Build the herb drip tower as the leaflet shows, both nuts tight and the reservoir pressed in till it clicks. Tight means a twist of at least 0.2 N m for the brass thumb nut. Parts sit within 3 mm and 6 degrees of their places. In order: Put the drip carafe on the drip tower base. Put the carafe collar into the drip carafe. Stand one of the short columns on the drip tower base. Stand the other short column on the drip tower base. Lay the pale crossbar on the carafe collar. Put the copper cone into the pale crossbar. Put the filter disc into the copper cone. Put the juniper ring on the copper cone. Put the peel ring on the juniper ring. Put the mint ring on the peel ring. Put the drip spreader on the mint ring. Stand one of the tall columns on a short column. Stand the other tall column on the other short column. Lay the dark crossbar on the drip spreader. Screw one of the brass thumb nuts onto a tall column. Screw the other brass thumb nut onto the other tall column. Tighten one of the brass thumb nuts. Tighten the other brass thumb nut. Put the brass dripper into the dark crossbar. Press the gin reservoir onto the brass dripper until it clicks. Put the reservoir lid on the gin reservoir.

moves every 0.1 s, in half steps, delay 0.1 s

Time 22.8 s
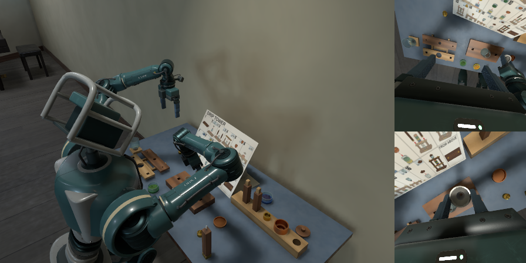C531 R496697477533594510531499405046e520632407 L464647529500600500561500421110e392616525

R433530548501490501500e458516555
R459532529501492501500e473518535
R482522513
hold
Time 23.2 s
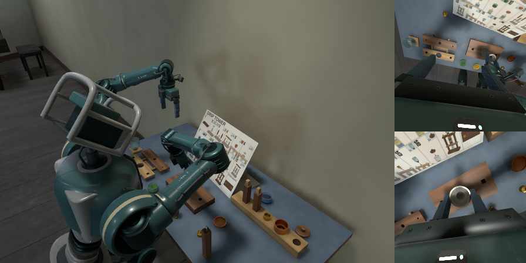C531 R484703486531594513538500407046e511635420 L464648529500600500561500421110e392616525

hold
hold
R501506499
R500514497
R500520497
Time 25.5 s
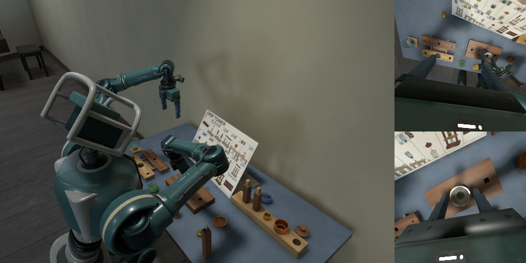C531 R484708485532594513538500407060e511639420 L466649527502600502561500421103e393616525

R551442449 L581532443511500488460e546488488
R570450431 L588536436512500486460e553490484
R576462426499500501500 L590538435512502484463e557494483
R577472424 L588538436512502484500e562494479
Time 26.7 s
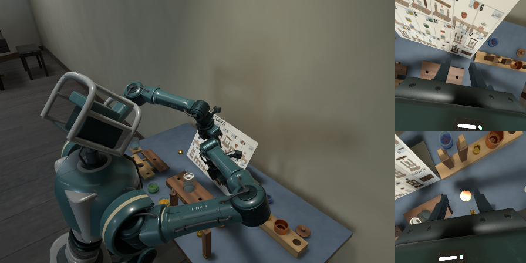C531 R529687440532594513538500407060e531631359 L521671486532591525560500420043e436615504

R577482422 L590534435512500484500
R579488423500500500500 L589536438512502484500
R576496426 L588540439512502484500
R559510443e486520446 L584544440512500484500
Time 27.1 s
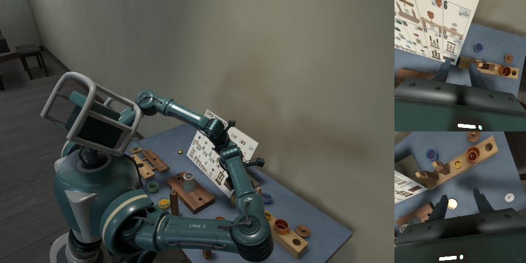C531 R545684423531594513538501407060e528636341 L539679472542585532560500420043e450621489

R537520464e490514468 L579548444512500484500
R516516485e495506483 L559546460511500485500
L535538476508500488500
L516522491
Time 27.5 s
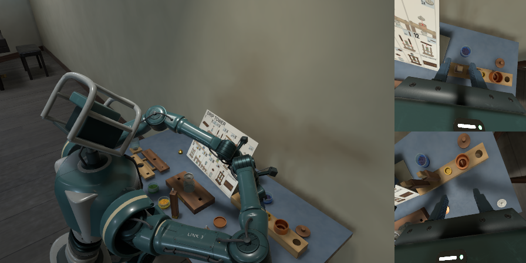C531 R550687418531594513537501407060e527638336 L551688463550578538560500420043e459629476

R500500500
hold
R500500500
L501502501
L503516503
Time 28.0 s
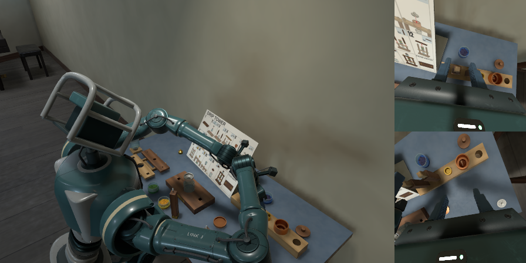C531 R550687418531594513537500407060e527638336 L552689463551577538560500420043e459630475

L503534506501500499500e505524506
L501552504e508540512
L501564501e509550510
L500568500e508550506
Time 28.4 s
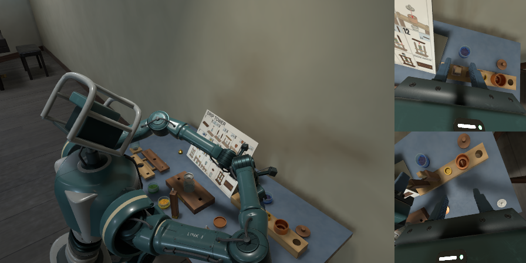C531 R550687418531594513537500407060e527638336 L552696463552576539560500420043e460635476

L500566500e508556506
L500556500
L500542500
L500522500
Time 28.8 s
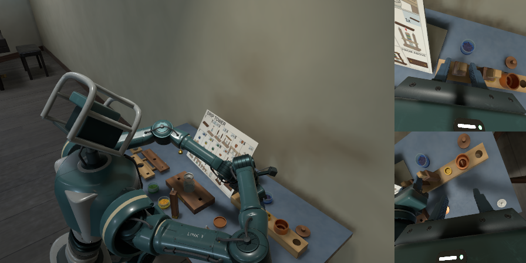C531 R550687418531594513537500407060e527638336 L553709464551577539560500420043e462646477

hold
L500500500
L500500500500500500460
L500500500500500500460
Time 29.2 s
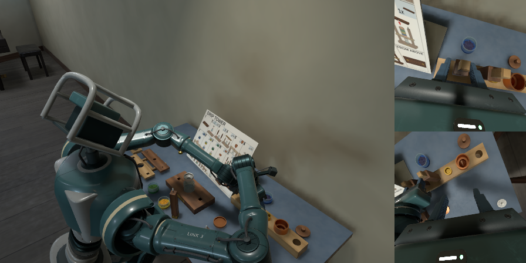C531 R550687418531594513537500407060e527638336 L553712464552576539560500420043e462647477

L500500500500500500460
hold
hold
hold
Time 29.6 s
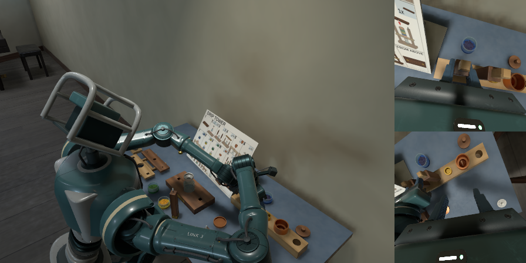C531 R550687418531594513537500407060e527638336 L553712464552576539560500420025e462647477

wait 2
L499480499
L497460500
L488456508500492500500
R501500504500498500484 L475468517500482500500
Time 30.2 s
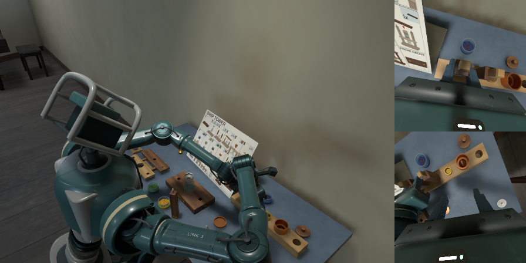C531 R550687418531594513537500407060e527638336 L552707464552576539561500420025e461643478

R506498524499494501500 L459480529500472503500
R512496549497490506500 L446490536499466501500
R520494576495486510500 L434496544500464500500
R526496598494482511500 L425494549501464501500
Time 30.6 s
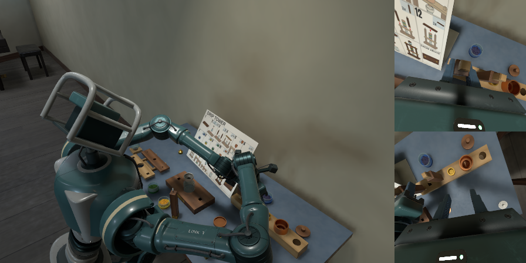C531 R552686425528595513542500409044e530636345 L543703470543577548576499434025e459638483

R527500608492478512500 L415490555501470501500
R526508603492476512500 L408490559500478500500
R520516579492480510500 L406490561500490500500
R513524550494486505500 L408488559500504503500
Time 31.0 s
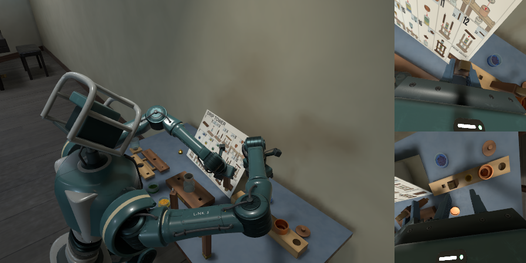C531 R558687446517598511556500417044e533636368 L526701481533576555586499449025e451631496

R507518523497492503500 L411486559500518503500
L412488558500528500500
L411492554500532500500
L408496548499534501500
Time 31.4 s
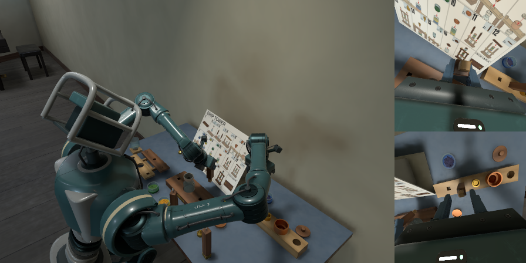C531 R559690451514599510560500420044e533637372 L507699494541576550578499438025e432625514

R500500500 L405504541499532501500
L402512532501530501500
L403524521501524501500
L409530513500518500500
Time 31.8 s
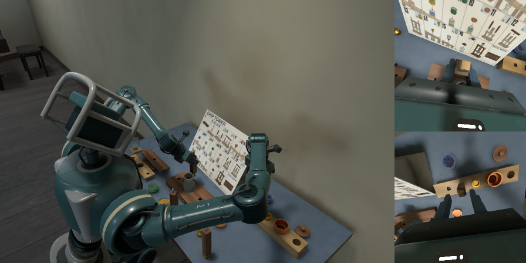C531 R559690451514599510560500420044e533637372 L490700501550576541564500423025e414624524

L426526513500506500500e424540529
L448514514499496501500e448532517
L474506510499492501500e477516507
hold
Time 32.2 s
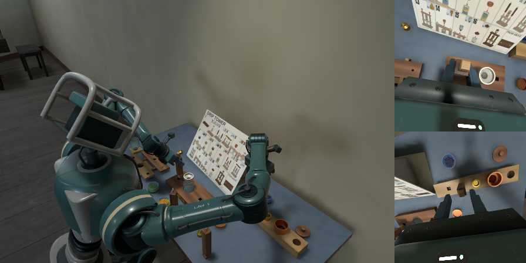C531 R559690451514599510560500420044e533637372 L474705505552576538559500419025e397631531

hold
hold
R496516498500498500500e500502494 L501508504
R494536497e502508493 L501516507
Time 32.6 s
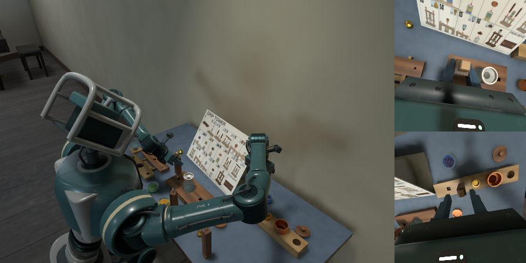C531 R559690451514598510560500420044e533637372 L474705505551577539561500420025e397631531

R496556496500498500500e504518496 L500520506
R499564496 L500518500e501526507
R499568499 L501522499e502536509
R500568500 L500526500e500534508
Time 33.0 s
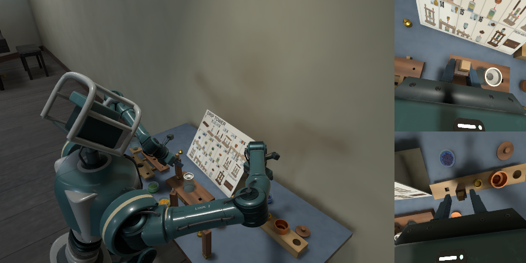C531 R558702450514598510561500421044e534642371 L474709506551577539561500420025e397636533

R500556500 L500530500e508524503
R500542500 L500528500
R500522500 L500516500
hold
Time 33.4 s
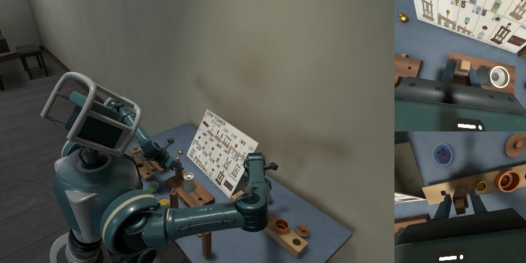C531 R558712450514598510561500421044e534645372 L474714506551577539561500420025e398640533

L500504500
R500500500500500500460
R500500500500500500460
R500500500500500500462
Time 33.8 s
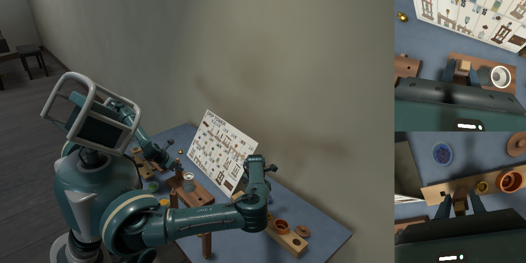C531 R558713450514598510561500421033e534646372 L474714506551576539561500420025e399640533

hold
hold
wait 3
L500502500500500500514
L500500500
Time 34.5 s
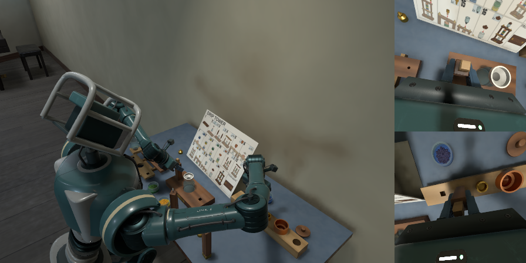C531 R558713450514598510561500421025e534646372 L474714506551576539561500421025e399640533

hold
hold
hold
hold
hold
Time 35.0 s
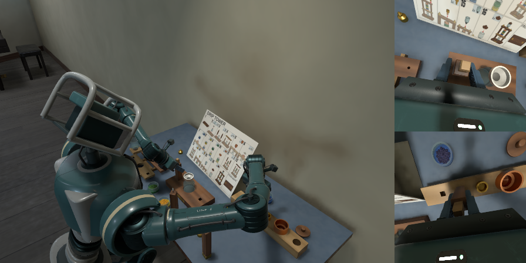C531 R558713450514598510561500421025e534646372 L474714506551576539561500421039e399640533

R500480500 L500478500
R499458501 L500452500
R486440505 L499428501
R469440507 L497418503499498501500
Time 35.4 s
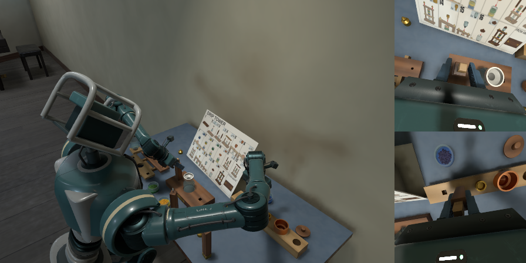C531 R557706450514598510561500420025e534643371 L474706506551576539561500420039e395636533

R438452518 L488422508496486504500
R412470525 L472434514492470510500e484456488
R397486529 L446464527485454513500e476468489
R394492529 L423492537479444516537
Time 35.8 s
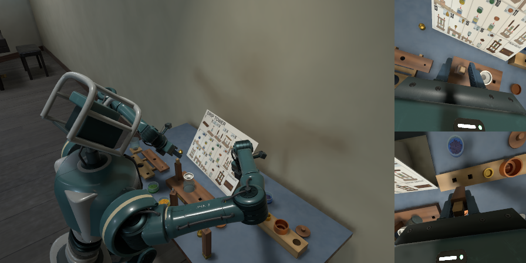C531 R541698455515598510561499421025e533638374 L468692509539581543575499433039e390627531

R392498530e490482539 L407512544477438516500
R392502530e488484546 L400522545477438513500
R394506529e486488550 L397530545475438512500
R394508529e483492556 L397532545476440509500
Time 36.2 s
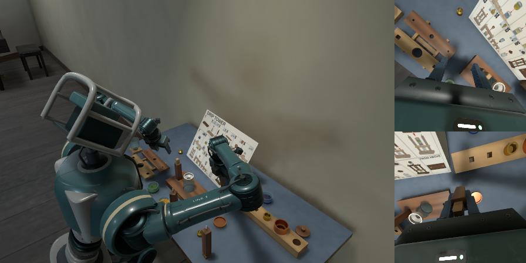C531 R519699462515598510561499421025e531635384 L448696518512591539596499472067e376632531

R397514529e480496561 L402538543474440504500
R405520527e479500560 L406542539473438500500
R428528519 L413550535472438499500
R456530511 L422556530473438497500
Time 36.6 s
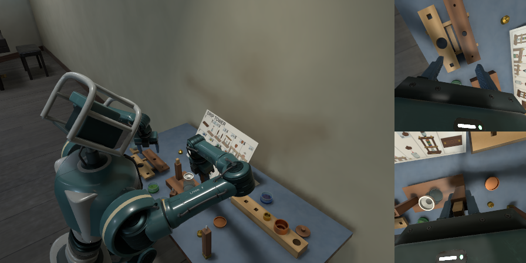C531 R500703467515598510561499421025e527635396 L428705527498598521599499516076e356644528

R480520505 L438566524475438493500
L452572519478442490500
R500500500 L471566510481452491500
L487552504488466492500
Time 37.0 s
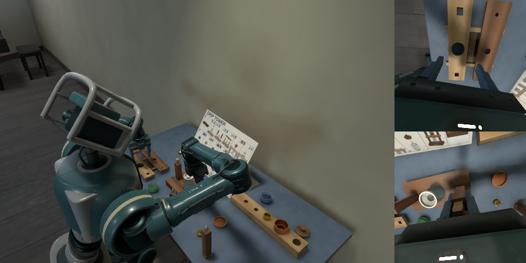C531 R497705468514598510561500421025e526636398 L418718531498600505586500551076e347652524

L499528501493482495500
L499510501499494499500
hold
R500500500
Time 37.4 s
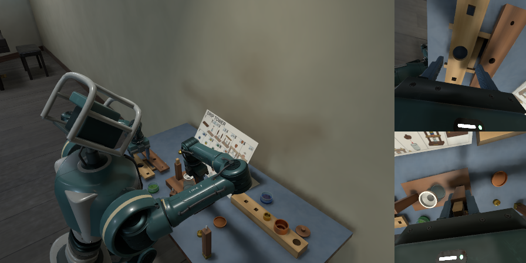C531 R497705468514598510561500421025e526636398 L417723531500600500579500561076e344654522

L500502500
R500508500500502500500 L499522499
R501514501 L497546497
R501518501 L497556497
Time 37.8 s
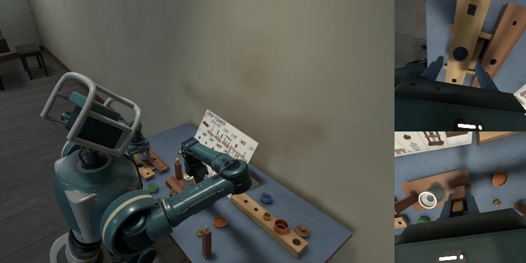C531 R497707468514598510560500420025e526637398 L417728531500600500580500561076e345654523

R500518500 L499550499500500500460
R500524500 L500532500500500500460
R500528500 L500512500500500500460
R500530500 L501500499500500500460
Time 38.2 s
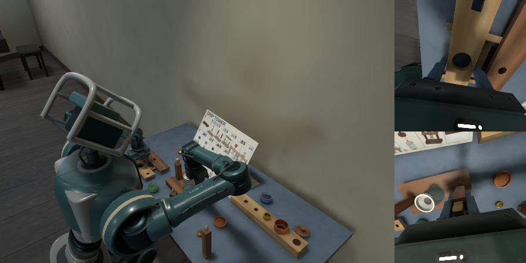C531 R497711468514598510560500420025e526640399 L417735531500600500580500561058e347654524

R499526499 L501498499499500499490
R500518500 L500498500500500500490
L500500500501500499490
L500500500
